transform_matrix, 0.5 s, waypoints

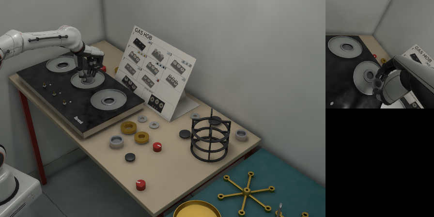R 689 36 122, -4 0 -100, 100 9 -4, 34, tips 22 40 176, 34 96 178, 9 95 178, -14 60 79, -31 59 72. Base. Camera -559 -1076 1187, 69 39 -61, 50 -87 0
matrix: -0.092 0.995 -0.036 0.689 0.996 0.092 -0.004 0.036 0.000 -0.036 -0.999 0.122; gripper: 0.034; thumb: 0.022 0.040 0.176; index: 0.034 0.096 0.178; middle: 0.009 0.095 0.178; ring: -0.014 0.060 0.079; little: -0.031 0.059 0.072
base: 0.000 0.000 0.000

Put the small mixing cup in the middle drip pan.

matrix: -0.100 0.995 -0.020 0.727 0.995 0.100 0.000 0.071 0.002 -0.020 -1.000 0.109; gripper: 0.019; thumb: 0.022 0.048 0.174; index: 0.033 0.092 0.177; middle: 0.009 0.090 0.176; ring: -0.015 0.060 0.079; little: -0.030 0.059 0.073
